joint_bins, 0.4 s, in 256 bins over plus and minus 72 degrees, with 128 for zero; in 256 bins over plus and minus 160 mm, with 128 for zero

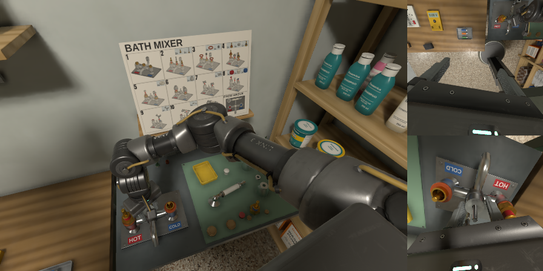R joints 76 -2 -104 76 -73 -10 147, 489 -4 98, 0 0 -100, -35 94 0, 46. L joints 152 37 -122 123 -71 44 147, 400 270 531, 0 0 -100, -39 -92 0, 110. Torso joints 931. Base. Head -27 43. Camera 124 -38 768, 65 -33 -69, -46 -89 0

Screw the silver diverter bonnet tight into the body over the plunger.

132 127 120 130 134 133 80 107 128 128 128 128 128 128 128 255 128 128 128 128 128 128
